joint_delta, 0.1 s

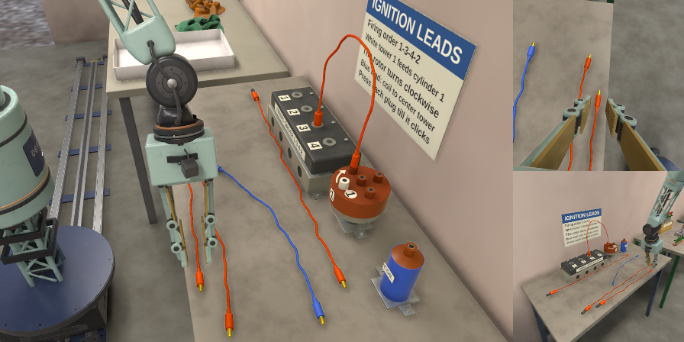R joints 43 40 110 -44 22 -90, 555 -606 77, -2 -34 -94, -100 5 0, 34. Torso joints 150. Camera 538 -1132 712, 20 74 -64, 97 -26 0

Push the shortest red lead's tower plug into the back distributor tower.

R500500502496498506500
